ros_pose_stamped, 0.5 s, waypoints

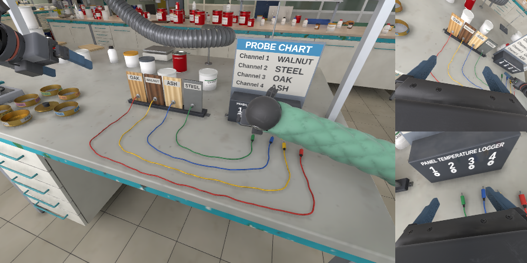R 753 2 986, 76 0 -65, 0 -100 0, 110. L 511 508 1214, 81 2 -59, 18 -96 22, 110. Camera 142 31 1375, 77 25 -59, 31 -95 0
right_pose: {position: {x: 0.7530, y: 0.0022, z: 0.9862}, orientation: {x: 0.909, y: 0.002, z: 0.416, w: 0.001}}
right_gripper: {position: 0.1100}
left_pose: {position: {x: 0.5109, y: 0.5076, z: 1.2136}, orientation: {x: 0.882, y: 0.129, z: 0.450, w: 0.056}}
left_gripper: {position: 0.1100}

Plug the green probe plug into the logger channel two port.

right_pose: {position: {x: 0.7645, y: 0.0053, z: 0.9468}, orientation: {x: 0.909, y: 0.000, z: 0.418, w: -0.003}}
right_gripper: {position: 0.0344}
left_pose: {position: {x: 0.5110, y: 0.5076, z: 1.2135}, orientation: {x: 0.881, y: 0.129, z: 0.451, w: 0.056}}
